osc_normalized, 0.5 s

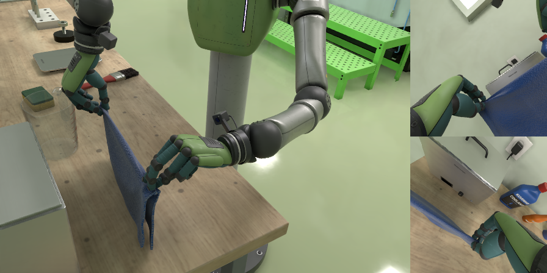R 620 -124 1064, -29 25 -92, 71 -59 -38, 0, tips 16 32 124, 22 48 125, 5 46 125, -12 47 122, -28 49 109. L 787 101 1068, 62 -51 -59, -46 38 -81, 0, tips 16 -39 125, 25 -53 126, 5 -52 126, -10 -43 56, -22 -42 51. Camera 1219 337 1511, -77 -26 -58, -36 93 5

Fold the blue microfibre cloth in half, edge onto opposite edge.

[0.011, -0.007, 0.003, 0.004, 0.011, -0.004, 1.00, 0.000, 0.000, 0.000, 0.000, 0.000, 0.000, 0.000, 0.000, 0.000, 0.000, 0.000, 0.000, 0.000, 0.000, 0.000, 0.006, -0.008, -0.004, 0.006, -0.011, -0.001, 1.00, 0.000, 0.000, 0.000, 0.000, 0.000, 0.000, 0.000, 0.000, 0.000, 0.000, 0.000, 0.000, 0.000, 0.000, 0.000]
